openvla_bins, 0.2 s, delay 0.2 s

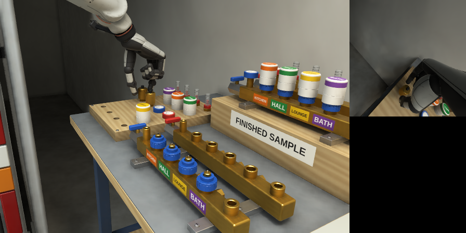R -109 -98 1044, -2 94 33, 71 -22 67, 27, tips 21 33 176, 22 100 178, 9 62 105, -14 57 94, -31 55 84. Base. Camera 1202, 2 -94 -34

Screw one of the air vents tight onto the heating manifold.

128 128 128 128 128 128 29 128 131 128 128 126 128 128 128 128 128 128 128 128 128 128 128 128 128
